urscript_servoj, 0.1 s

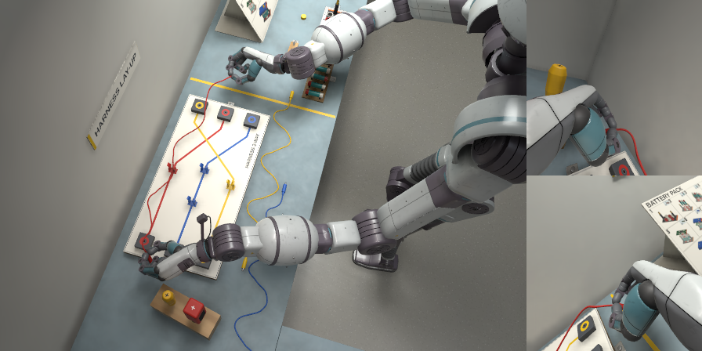R joints 49 38 -61 103 -9 -58 140, 775 -94 102, 61 56 -56, 68 -73 1, 0, tips 23 48 133, 27 67 136, 9 56 79. L joints 31 11 22 86 -7 -37 74, 822 571 115, 85 -14 -52, -23 -97 -12, 0, tips 23 -47 133, 28 -66 137, 9 -54 88. Torso joints 545. Base. Camera 453 852 1495, 8 -41 -91, -96 -27 4
servoj([0.8503, 0.6692, -1.0654, 1.8049, -0.1607, -1.0106, 2.4355]) # right
rq_move(255) # right
set_thumb([0.023, 0.048, 0.133]) # right
set_index([0.027, 0.067, 0.136]) # right
set_middle([0.009, 0.056, 0.079]) # right
servoj([0.5349, 0.1941, 0.3906, 1.4931, -0.1177, -0.6449, 1.2946]) # left
rq_move(255) # left
set_thumb([0.023, -0.047, 0.133]) # left
set_index([0.028, -0.066, 0.137]) # left
set_middle([0.009, -0.054, 0.088]) # left
set_torso([0.545])
set_base([0.000, 0.000, 0.0000])

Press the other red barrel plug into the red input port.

servoj([0.7803, 0.6305, -1.0210, 1.8130, -0.2649, -1.0215, 2.5703]) # right
set_thumb([0.026, 0.059, 0.128]) # right
set_index([0.030, 0.055, 0.129]) # right
set_middle([0.009, 0.056, 0.078]) # right
servoj([0.5318, 0.1494, 0.4080, 1.5003, -0.2454, -0.6272, 1.5207]) # left
set_thumb([0.025, -0.051, 0.131]) # left
set_index([0.029, -0.061, 0.133]) # left
set_middle([0.009, -0.055, 0.088]) # left
set_base([0.000, 0.000, -0.0002])
